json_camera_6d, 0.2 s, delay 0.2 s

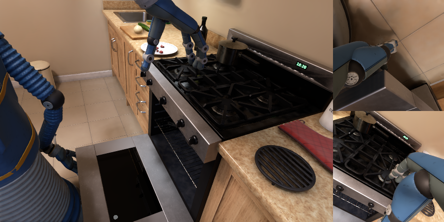R 15 -169 701, -7 81 59, 91 -18 37, 154, tips 26 -17 196, 37 167 199, 7 168 200, -22 168 194. L -558 328 1462, 93 -2 37, 15 -89 -42, 0, tips 106 -152 127, 41 -130 167, 9 -136 178, -23 -134 170. Camera 1425, 7 -81 -59
{"right": {"position": [0.015, -0.169, 0.701], "rotation": [-0.405, -0.561, 0.722, 0.911, -0.183, 0.369], "gripper": 0.154, "thumb": [0.026, -0.017, 0.196], "index": [0.037, 0.167, 0.199], "middle": [0.007, 0.168, 0.200], "ring": [-0.022, 0.168, 0.194]}, "left": {"position": [-0.558, 0.328, 1.462], "rotation": [-0.338, -0.446, 0.829, 0.148, -0.895, -0.422], "gripper": 0.000, "thumb": [0.106, -0.152, 0.127], "index": [0.041, -0.130, 0.167], "middle": [0.009, -0.136, 0.178], "ring": [-0.023, -0.134, 0.170]}}

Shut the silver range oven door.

{"right": {"position": [0.014, -0.169, 0.700], "rotation": [-0.405, -0.561, 0.722, 0.911, -0.184, 0.368], "gripper": 0.154, "thumb": [0.026, -0.017, 0.196], "index": [0.037, 0.167, 0.199], "middle": [0.007, 0.168, 0.200], "ring": [-0.022, 0.168, 0.194]}, "left": {"position": [-0.552, 0.291, 1.433], "rotation": [-0.332, -0.425, 0.842, 0.122, -0.904, -0.409], "gripper": 0.000, "thumb": [0.106, -0.153, 0.128], "index": [0.041, -0.130, 0.168], "middle": [0.009, -0.136, 0.178], "ring": [-0.024, -0.121, 0.167]}}
